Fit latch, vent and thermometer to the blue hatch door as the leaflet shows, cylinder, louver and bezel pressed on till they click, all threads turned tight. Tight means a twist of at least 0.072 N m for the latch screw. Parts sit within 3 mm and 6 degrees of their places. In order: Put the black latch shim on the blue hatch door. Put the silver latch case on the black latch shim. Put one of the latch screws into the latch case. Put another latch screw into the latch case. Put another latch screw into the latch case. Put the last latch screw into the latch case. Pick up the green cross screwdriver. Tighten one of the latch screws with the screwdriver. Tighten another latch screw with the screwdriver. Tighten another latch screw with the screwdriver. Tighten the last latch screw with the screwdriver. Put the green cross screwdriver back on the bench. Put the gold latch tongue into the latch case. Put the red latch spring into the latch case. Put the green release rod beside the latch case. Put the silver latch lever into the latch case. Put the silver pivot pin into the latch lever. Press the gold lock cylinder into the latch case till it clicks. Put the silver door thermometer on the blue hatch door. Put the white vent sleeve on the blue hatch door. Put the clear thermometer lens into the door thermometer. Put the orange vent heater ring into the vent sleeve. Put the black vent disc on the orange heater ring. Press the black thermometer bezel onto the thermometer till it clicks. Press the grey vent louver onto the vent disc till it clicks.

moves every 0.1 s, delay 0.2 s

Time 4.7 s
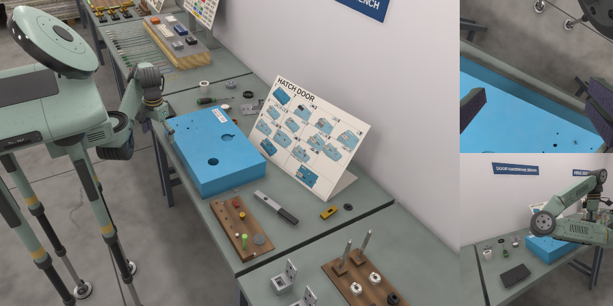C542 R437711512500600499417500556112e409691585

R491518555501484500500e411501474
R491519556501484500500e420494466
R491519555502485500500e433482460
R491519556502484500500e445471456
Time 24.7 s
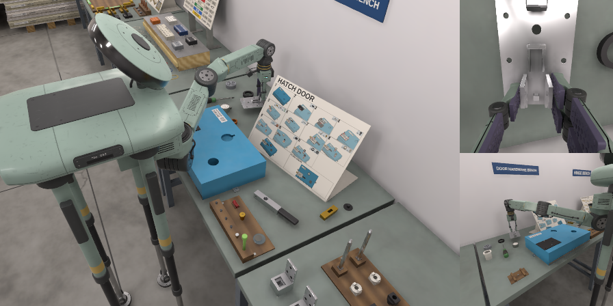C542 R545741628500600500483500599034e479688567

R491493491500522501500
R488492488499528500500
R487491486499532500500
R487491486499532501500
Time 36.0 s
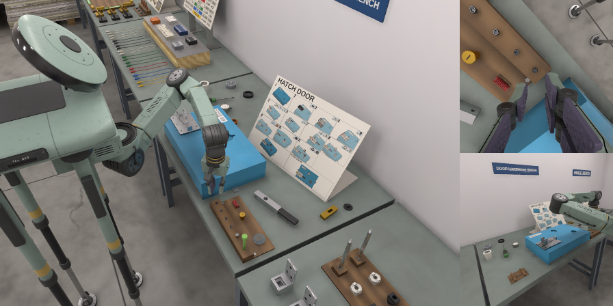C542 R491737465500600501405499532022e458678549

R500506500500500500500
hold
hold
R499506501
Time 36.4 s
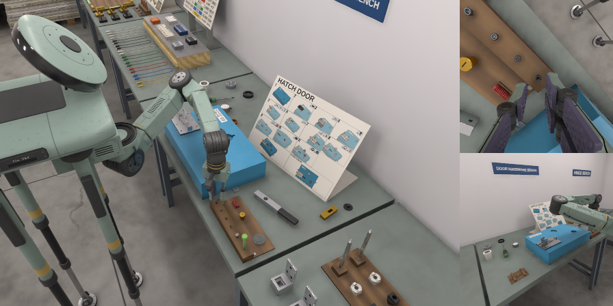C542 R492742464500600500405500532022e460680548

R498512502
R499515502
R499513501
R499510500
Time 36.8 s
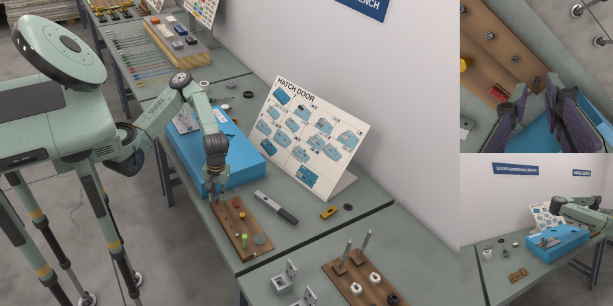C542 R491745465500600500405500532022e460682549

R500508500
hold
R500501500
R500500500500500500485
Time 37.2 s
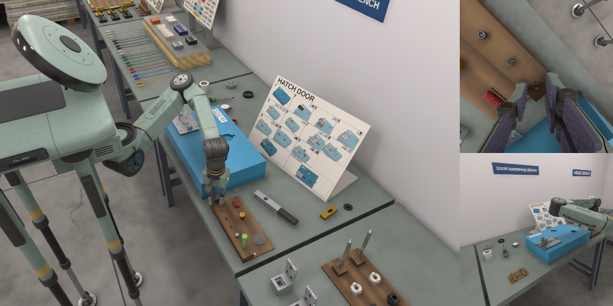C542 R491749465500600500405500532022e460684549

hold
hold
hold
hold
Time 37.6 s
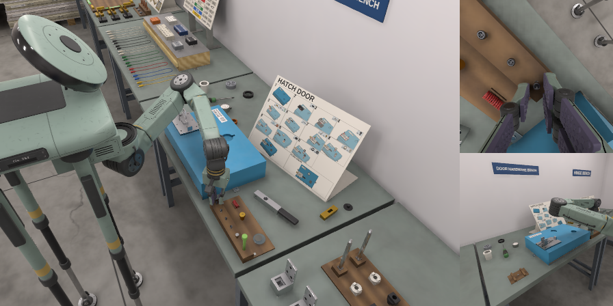C542 R491749465500600500405500532009e460684549

hold
R500499500
R500493500
R500487500
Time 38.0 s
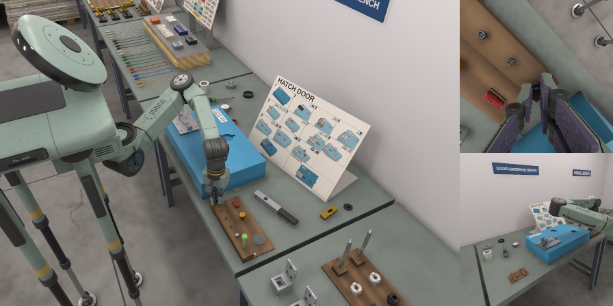C542 R491749465500600500405500532008e460684549

R500485500
R500488500
R500493500
hold
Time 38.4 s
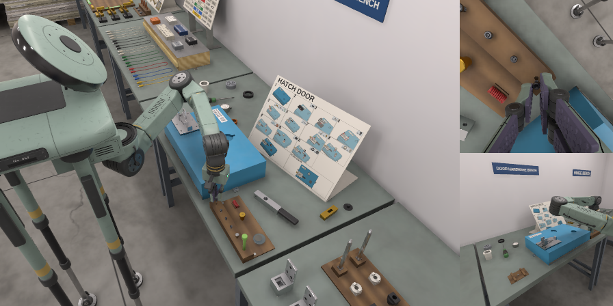C542 R491744465500600500405500532008e459681549

hold
R500492501
R500482502
R499473509500497500500
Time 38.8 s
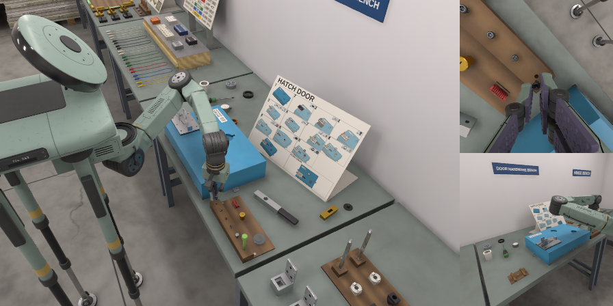C542 R491742465500600500405500532008e459681549

R498468517500493500500
R497474526500483500500
R497482534500473500500
R496491541500469500500
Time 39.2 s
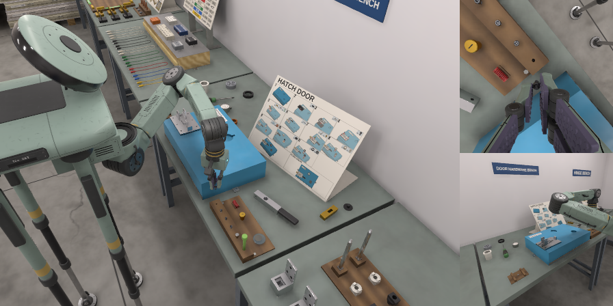C542 R491731470500600500403500524008e454677551

R495496545500468500500
R494497546500468500500
R493497545500469500500
R491498544500469500500
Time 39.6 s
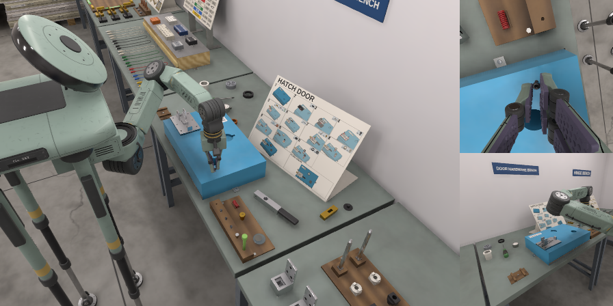C542 R489727491501600499404501471008e430675560

R488498543500469500500
R485498541501469500500e459505504
R482498541501468500500e461513505
R479498539500468500500e458509501
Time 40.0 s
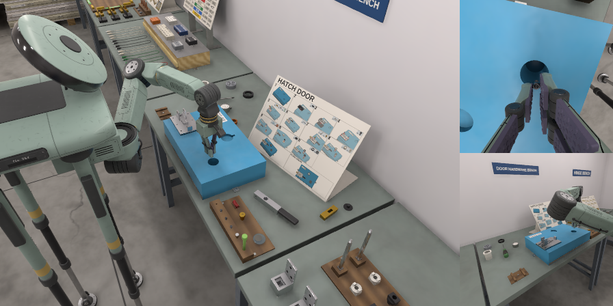C542 R484725510501600499428501430008e410676563

R476498538500468500500
R472498535501469501500
R470498534501469501500
R469498533501469500500
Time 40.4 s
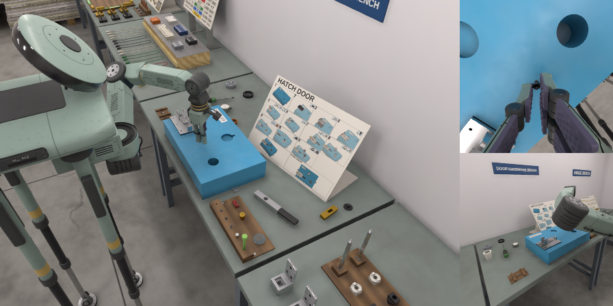C542 R473725527501600500470500405008e390678562

R466498533501469500500
R465498532501469500500
R468499531500470500500
R474503525500475501500
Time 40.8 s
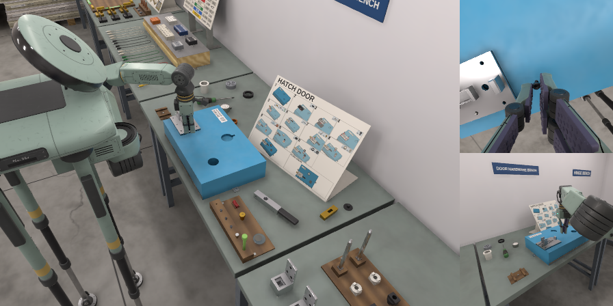C542 R458724542502600501518501402008e369678554

R481508518500482501500
R491511509501491501500
R497511503
R499507501
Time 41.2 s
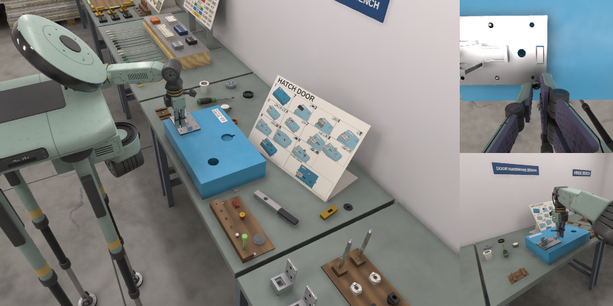C542 R450726550501600501544500410008e361679549

hold
hold
hold
R501501499
R500503499
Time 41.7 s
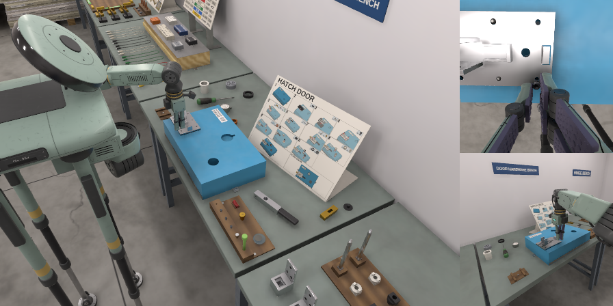C542 R450728550500600502544501410008e360679548

R500504500501500499500
R500505500
R500505500500500500500
R500505500
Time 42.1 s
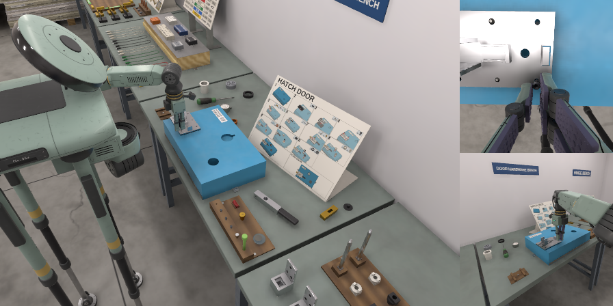C542 R450730550501600503544502410008e360680548

R500505500
R500505500
R500505500
R500505500
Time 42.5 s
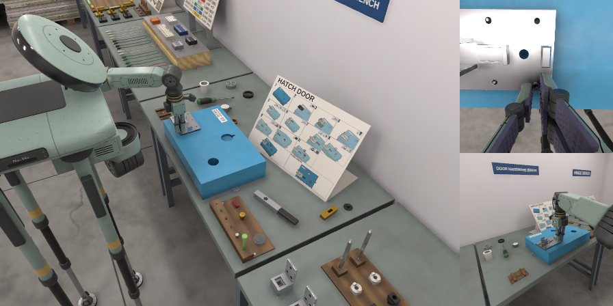C542 R450732550501600502544502410008e359681549

R500503500
R500500500
hold
hold
hold
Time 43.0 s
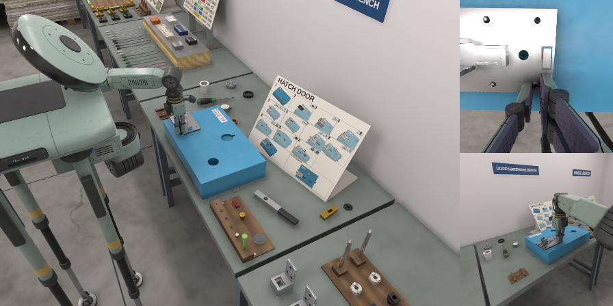C542 R450733550501600502544502410008e359681549

hold
hold
R500500500500500500508
hold
hold
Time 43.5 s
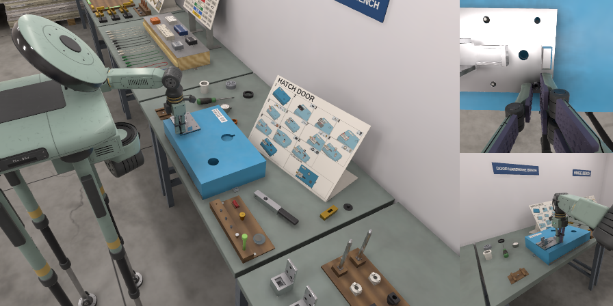C542 R450733550501600502544502410008e359681549

hold
R500498500
R500490500
R501481498500501500506
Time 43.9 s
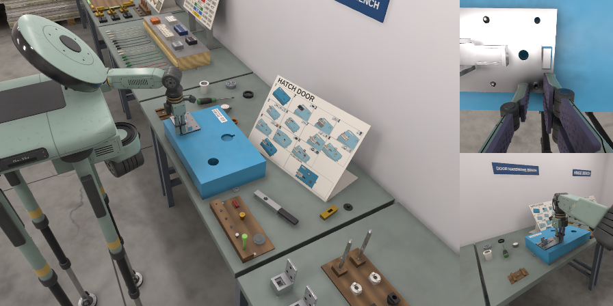C542 R450733550501600502544502410016e359681549

R508478491500505500500
R517480482500510500500
R528490471500516500500
R537500462499521500500
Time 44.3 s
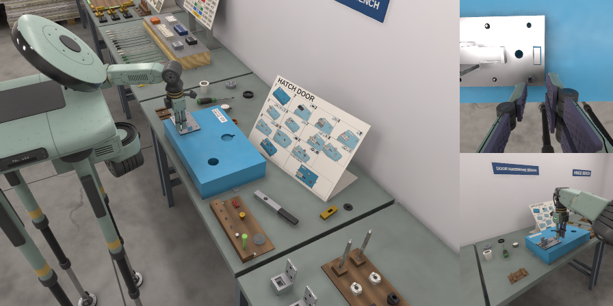C542 R453724546501600503537502407022e363677550

R540505458499523500500
R540505457500523500500e558503524
R539505456500523500500e564509524
R537505456499523500500e563504515
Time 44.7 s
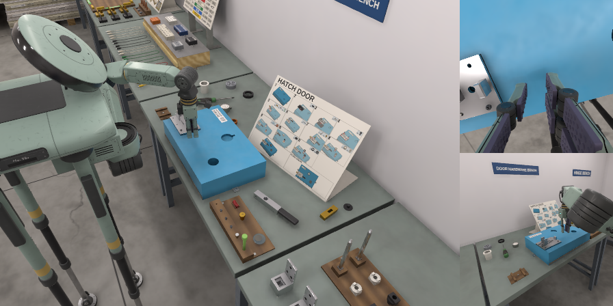C542 R470725528501600502505502400022e385675559

R534505452499524500500
R529505451499524500500e561501503
R525504450499524500500e565512502
R523504446499524499500e566511496
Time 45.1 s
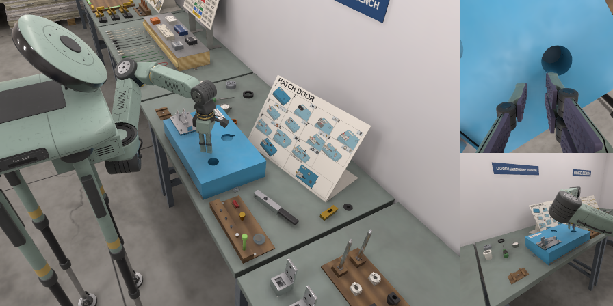C542 R483727510501600501474502403022e407675563

R518504445499523499500
R513504444500524500500
R510504444500523500500
R509504445499522500500
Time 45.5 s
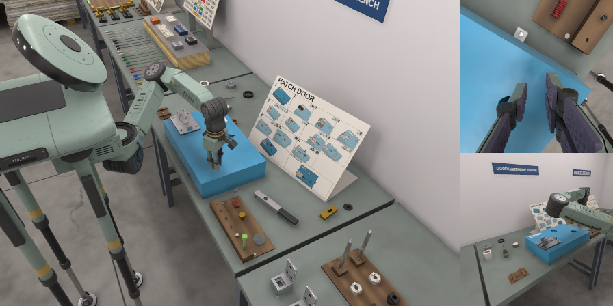C542 R492729483500600501437501423022e442676557

R508505444499524500500e558515471
R507509448499523500500e555521470
R505518461499516500500e538516476
R502524477500508500500e522511485
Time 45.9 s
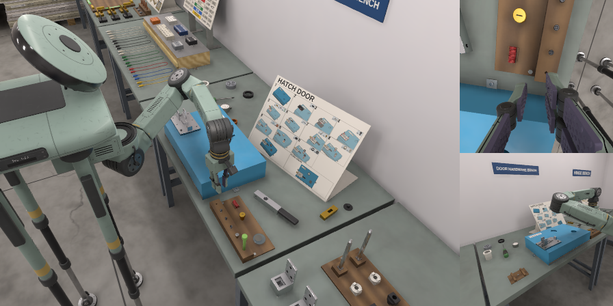C542 R495731462500600500416500446022e460678547

R501520491499503499500
R501514497
R500507500
hold
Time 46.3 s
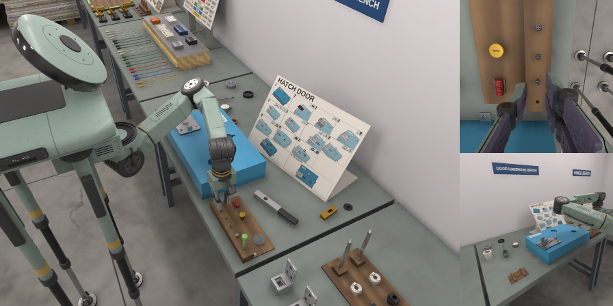C542 R496740453500600500410500456022e472683540

hold
R500502500
R500508500
R499513500501500501500
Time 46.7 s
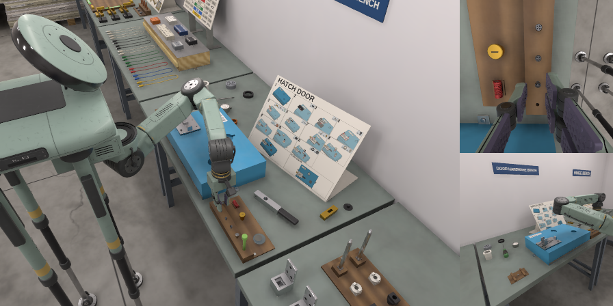C542 R496741453501600500410500456022e472684540

R499515500
R499515499
R499512500
R500509500
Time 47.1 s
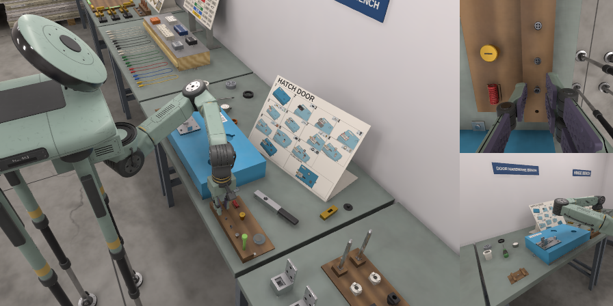C542 R496747453500600501410500456022e473687540

hold
R500501500
R500500500500499500485
hold
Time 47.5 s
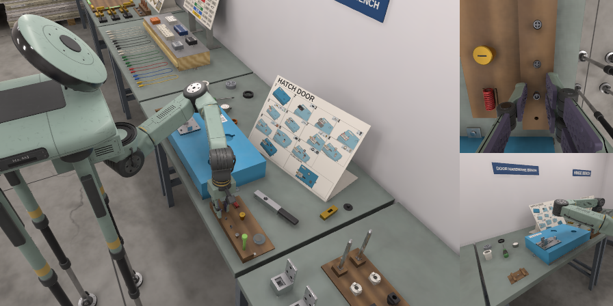C542 R496749453500600500410500456022e473688540

hold
hold
hold
hold
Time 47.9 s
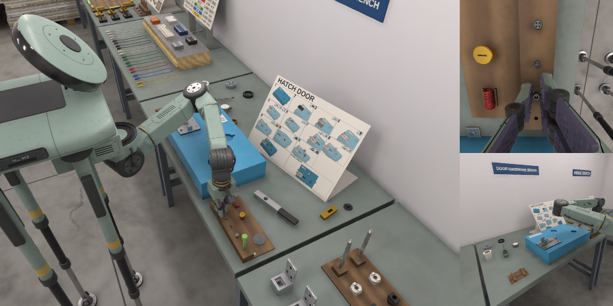C542 R496749453500600501411500455008e473687540

R500499500500500500497
R500493500
R500487500
R500486500
R500488500
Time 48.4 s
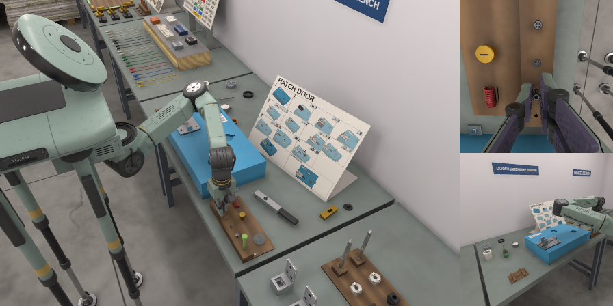C542 R496746453500600500411500455008e473686540

hold
R500498501
hold
R500500500
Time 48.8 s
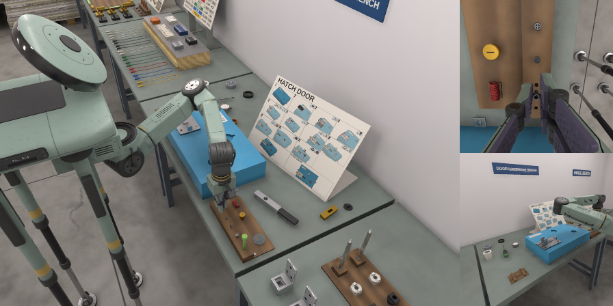C542 R496743453500600500411500455008e472685540

R500499500
R500492500
R499482503
R497471511500497500500
R495465522500492500500
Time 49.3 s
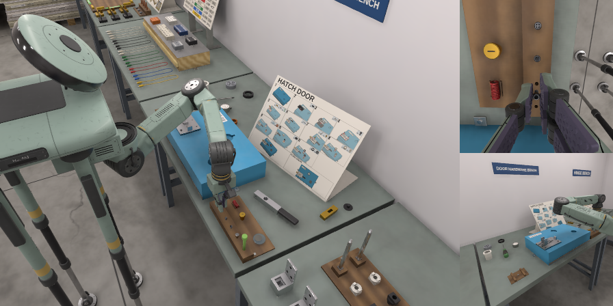C542 R496741453500600501411500455008e471683540

R491472537500484500500
R487485548500478500500
R486493553500476500500
R485496555500476500500
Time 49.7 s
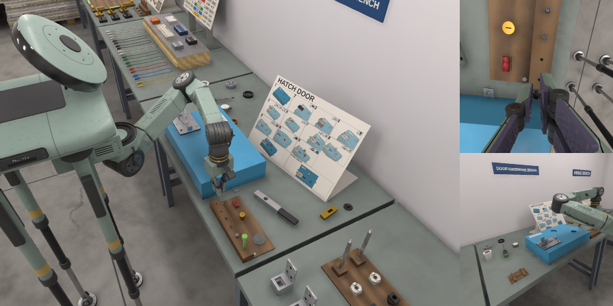C542 R493728465500600500420500440008e456679550

R485498554501477500500
R486499553501478500500e446509521
R486498554501478500500e446511517
R485498556500476500500
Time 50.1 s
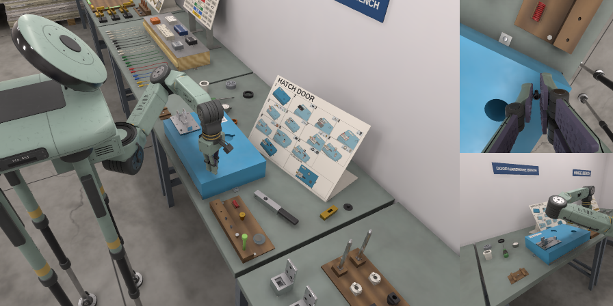C542 R487726489501600500445501416008e432682562

R485498555500476500500
R486498555501477501500e446496500
R487498553501478501500e448486493
R486497555501477500500
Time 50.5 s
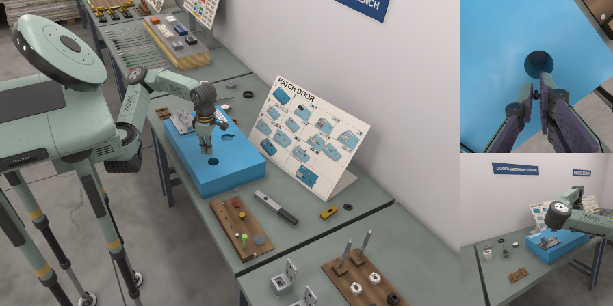C542 R481725513502600500478500403008e407685566

R486497553501478499500
R486498553501478500500
R486498554502477500500
R486499551502478500500
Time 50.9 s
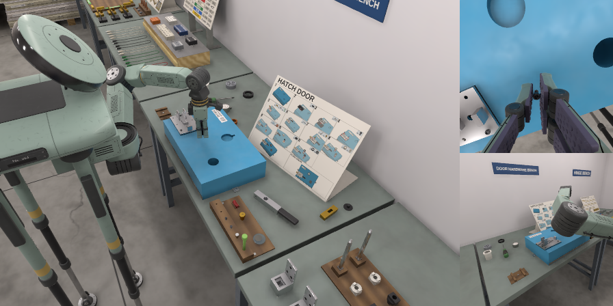C542 R475724537502600500512500401008e388684563

R489503541501482500500
R493507529501487500500
R496510517501493500500
R499511506
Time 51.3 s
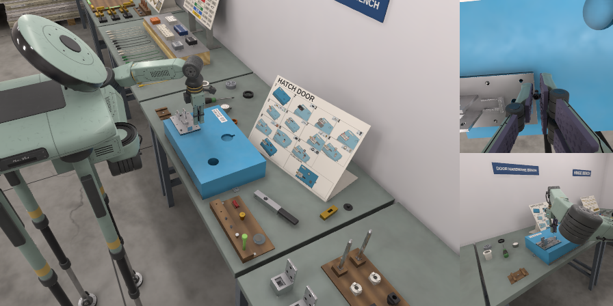C542 R469725557501600502541501409008e380685561

hold
R501502500
hold
hold
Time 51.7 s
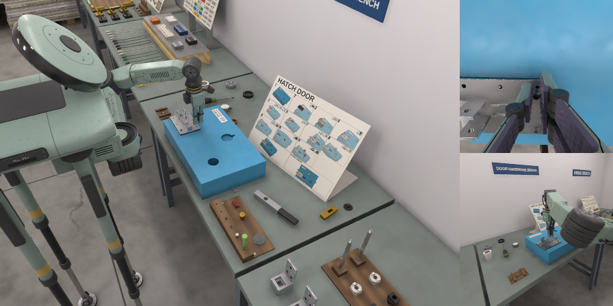C542 R469728560501600502544502410008e380686561

hold
R500502499500500501500
R500504499501500501500
R501505499
R500505500
R500506500
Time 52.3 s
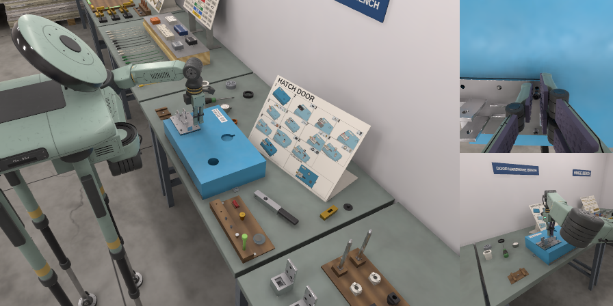C542 R469729559500600503544503410008e380686562

R500506500
R500505500
R500505500
R500505500
